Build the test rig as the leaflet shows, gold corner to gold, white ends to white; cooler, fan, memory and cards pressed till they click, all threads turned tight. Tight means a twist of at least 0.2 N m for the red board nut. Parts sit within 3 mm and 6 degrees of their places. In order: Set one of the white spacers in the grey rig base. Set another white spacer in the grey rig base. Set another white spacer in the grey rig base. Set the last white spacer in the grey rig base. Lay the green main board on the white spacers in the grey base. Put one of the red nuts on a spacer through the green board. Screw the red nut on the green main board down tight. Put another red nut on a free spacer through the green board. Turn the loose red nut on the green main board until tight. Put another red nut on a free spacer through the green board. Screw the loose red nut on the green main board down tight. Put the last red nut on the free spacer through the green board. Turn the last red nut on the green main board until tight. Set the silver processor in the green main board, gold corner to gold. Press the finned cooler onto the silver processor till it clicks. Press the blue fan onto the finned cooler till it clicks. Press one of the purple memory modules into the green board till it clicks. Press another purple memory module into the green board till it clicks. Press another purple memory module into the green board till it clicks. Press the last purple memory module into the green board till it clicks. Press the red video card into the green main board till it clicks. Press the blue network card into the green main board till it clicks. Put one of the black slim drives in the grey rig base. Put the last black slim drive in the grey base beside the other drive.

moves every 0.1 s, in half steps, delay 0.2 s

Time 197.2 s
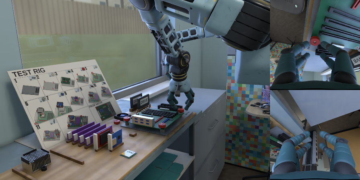C513 R555552550521593469583500556023t519480631i519519631m481519631r481481631e614488539 L546567476510594534405500530023t519520631i519480631m481481631r481521631e512464407

L506496504457500511500t500495500i500504500m500503500r500496500
L507508501464502508500i500504500r500496500
L506516500476502506500t500499500i500501500m500501500r500499500
L505514496t500492497i500512496m500512496r500488496
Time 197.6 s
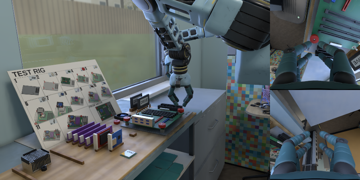C513 R555552550521593469583500556023t519480631i519519631m481519631r481481631e614488539 L546566476504599513405500530013t519514631i519485631m481485631r481516631e515467414

L503508497494500502500t500499500i500501500m500501500r500498500
Lt500492497i500512495m500512495r500488495
Lt500504502i500496502m500496502r500503502
hold
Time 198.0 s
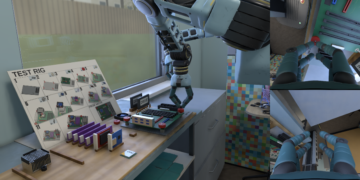C513 R555552550521593469583500556023t519480631i519519631m481519631r481481631e614488539 L547568476503600507405500530004t519510630i519490629m481491629r481510629e517469416

Lt500505502
L499504498
L499514498501498502500
L502518495501524502500
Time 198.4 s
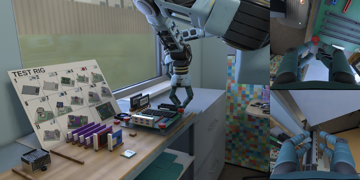C513 R555552550521593469583500556023t519480631i519519631m481519631r481481631e614488539 L547568476503600507405500530010t519513631i519487631m481487631r481513631e517469417

L508514492501568502500e492520501
L512510488500608500500e483528496
L513510484500632500500
L511510480499642498500
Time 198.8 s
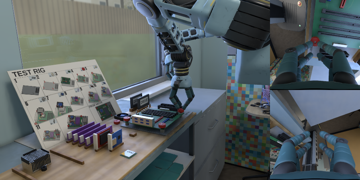C513 R555552550521593469583500556023t519480631i519519631m481519631r481481631e614488539 L548569475504600505423499564010t519513631i519487631m481487631r481513631e516471417

L508510477501646497500
L505510476501648497500
L501508476501648497500t500502501i500499501
L496510476501648497500
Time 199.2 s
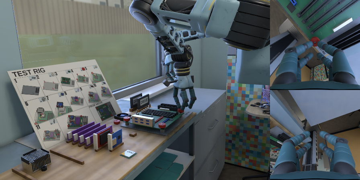C513 R555552550521593469583500556023t519480631i519519631m481519631r481481631e614488539 L550569473506600501484500599009t519512631i519487630m481487631r481513631e512476415

L491510478501646497500
L487508479501646497500e491520495
L484508483499646498500t500503501
L481508486499648498500i500498502
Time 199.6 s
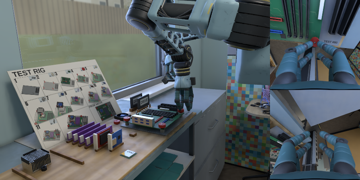C513 R555552549521593469583500556023t519480631i519519631m481519631r481481631e614488539 L549569469505600496562500578009t519513631i519487630m481487631r481513631e510480413

L479508491499648498500
L479510496499648498500i500497502
L478510500500646500500t500503502
L480510504500646500500i500496502
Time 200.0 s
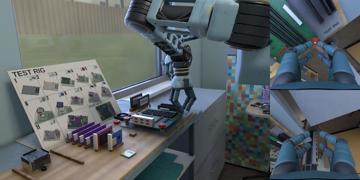C513 R555552549521593469583500556023t519480631i519519631m481519631r481481631e614489539 L545569467501600493600500507009t518514631i519488630m481487631r481513631e509482412

L482510508500646500500i500495502e498510501
L482510510498648501500e502506506
L486510512498648501500i500495502
L489510515499646503500
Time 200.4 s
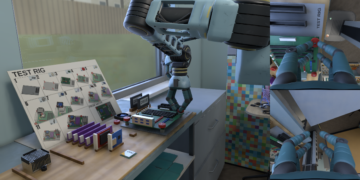C513 R555552550521593469583500556023t519480631i519519631m481519631r481481631e614488539 L542569469496600496573500431009t518514631i519488631m481487631r481513631e508483412

L492510518499646503500
L495510515499622503500i500494502
L498510510499578503500t500502501
L497510503
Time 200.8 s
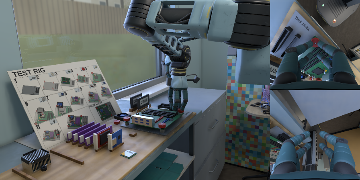C513 R555552550521593469583500556023t519480631i519519631m481519631r481481631e614488539 L541569472494600500495499400010t519514631i519488631m481487631r481513631e508484412

hold
L497510499501504502500i500493502
hold
hold
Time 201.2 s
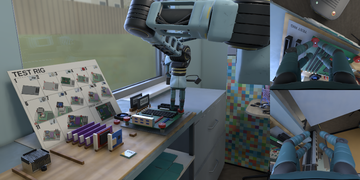C513 R555552550521593469583500556023t519480631i519519631m481519631r481481631e614488539 L541569473493600500485499401010t519514631i519488631m481487631r481513631e508484412

L497502499t500504500i500490502m500497500r500502500
L497496497501492502500
L496494491501454502500t500505501i500492502m500498500r500502500
L499494483501408502500i500501500
L506496478501374502500t499500500i500505499e503488501
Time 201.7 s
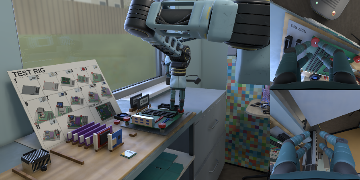C513 R555552550521593469583500556023t519480631i519519631m481519631r481481631e614488539 L541569473493600500488499401020t519516631i519480632m481485631r481515631e508484412

L510498476500360500500t500498499i500506498e503490501
L513500479500356500500e503492503
L515500483500354500500e503494501
L518500486500352500500t500499500
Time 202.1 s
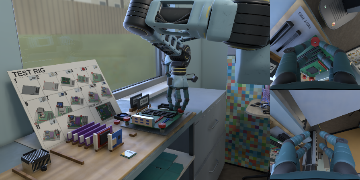C513 R555552550521593469583500556023t519480631i519519631m481519631r481481631e614488539 L541569470494600496553499415018t518517631i519483632m481485631r481515631e508482412

L520500490500352500500
L523498493500352500500
L523498497500354500500
L522500502500352500500e507488506
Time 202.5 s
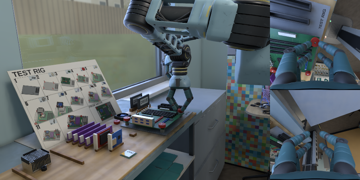C513 R555552550521593469583500556023t519480631i519519631m481519631r481481631e614488539 L544569468499600493599499483016t519516631i519484631m481485631r481515631e509481412

L520500507498352501500e510484509
L517500510500352500500
L514500514500354500500
L509500516500354500500
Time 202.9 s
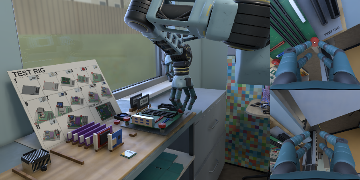C513 R555552550521593469583500556023t519480631i519519631m481519631r481481631e614488539 L548569469505600495578500562015t519516631i519484631m481485631r481515631e510479413

L505500517500352500500
L501500519500352500500
L500498520500352500500t500499500i500501500m500501500r500499500e521472513
L494498518500352500500t500492497i500512495m500512495r500488495e523468514
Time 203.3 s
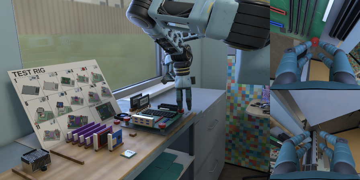C513 R555552550521593469583500556023t519480631i519519631m481519631r481481631e614488539 L549569472507600500506500600015t519516631i519484631m481485631r481515631e512476415

L489498515500354500500t500499500i500501500m500502500r500498500e525466513
L486500512500354500500t500489496i500516493m500516493r500483493
L484500509500360500500t500502501i500496502m500496502r500504502
L487506505500398500500t500502501i500496502
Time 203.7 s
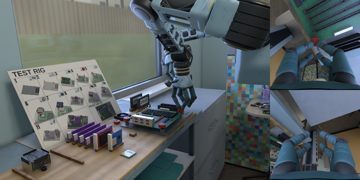C513 R555552550521593469583500556023t519480631i519519631m481519631r481481631e614488539 L548569475505600505430500571006t519512630i519490629m481490629r481510629e516470417

L494510500500452500500
L504510494500524500500t500504502
L511512491502586499500t500504502i500496502
L514512486502624499500t500505502i500495502
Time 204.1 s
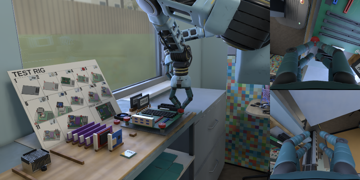C513 R555552550521593469583500556023t519480631i519519631m481519631r481481631e614488539 L546569476502600507404500527004t519510630i519490629m481488631r481512631e518468418

L515510483502642499500t500506502i500494502
L511510480502648499500t500507503i500494503
L508510477501650497500i500493503
L503510475501650497500t500508503i500493503
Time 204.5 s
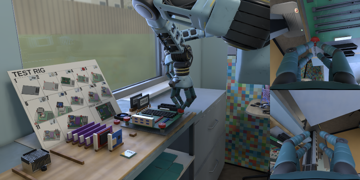C513 R555552550521593469583500556023t519480631i519519631m481519631r481481631e614488539 L549569475505600504440499580005t519510630i519490629m481487631r481513631e514473416

L498512475499650498500i500493503
L494512476499652498500t499508503i500492503e487530495
L491512478499652498500t499508503e490526496
L487512479498650496500i500492503e489524494
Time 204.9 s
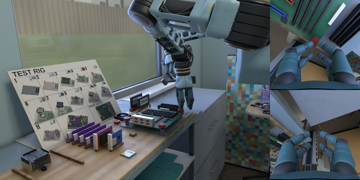C513 R555552549521593469583500556023t519480631i519519631m481519631r481481631e614488539 L550569471506600499520500598007t519512630i519488630m481487631r481513631e511478414

L484512483498650496500t500502501i500492504
L481510486498650496500t501496498i500492504
L478510490499650498500i500491504
L478512494499650498500t500496498
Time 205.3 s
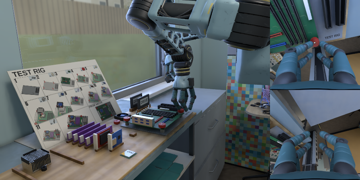C513 R555552550521593469583500556023t519480631i519519631m481519631r481481631e614488539 L547569468503600494586501550014t518518633i519488630m481487631r481513631e510480413

L478512498499650498500i500490504
L478510505497652499500t500499500i500489505e498512501
L482510508497652499500i500488505
L484510513496650500500
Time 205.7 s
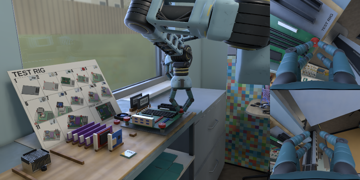C513 R555552550521593469583500556023t519480631i519519631m481519631r481481631e614488539 L544569468497600495595501469009t518514631i519489630m481487631r481513631e508482412

L486510514496650500500i500487505
L492512516498650501500i500486505
L494512518498642501500i500485505
L498512512498604501500i500484505
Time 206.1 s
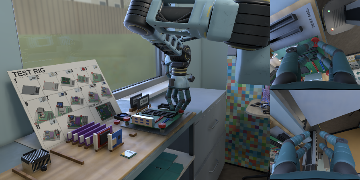C513 R555552550521593469583500556023t519480631i519519631m481519631r481481631e614488539 L541569470494600498540500408008t519514631i519490630m481487631r481513631e508483412

hold
Li500483506
Li500483506
L499510498499504503500i500482506
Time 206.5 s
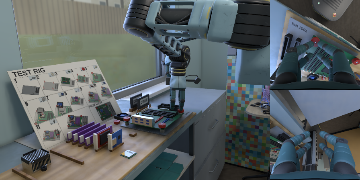C513 R555552550521593469583500556023t519480631i519519631m481519631r481481631e614488539 L541569473494600501487500401008t519514631i519489630m481487631r481513631e508484412

Li500481505
Li500481505
L499508498t500502500i500478505m500498500r500502500
L499502498i500477504
